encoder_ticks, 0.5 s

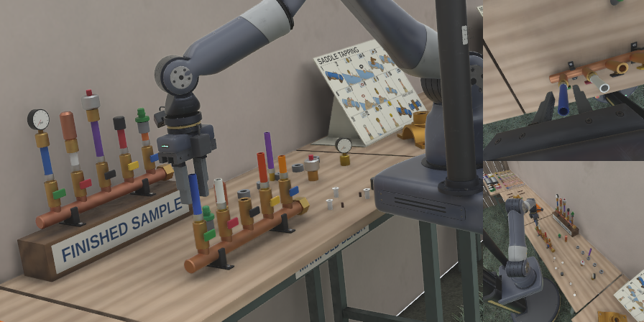R joints -71 52 59 0 69 56, 250 540 159, -1 0 -100, 26 -97 0, 38. Torso joints 507. Base. Camera -971 1297 562, 79 -57 -24, -60 -79 -13
1246,2638,2719,2051,2837,2680,38,507,0,0,2048

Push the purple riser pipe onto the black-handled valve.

1293,2545,2730,2051,2919,2634,38,507,0,0,2048
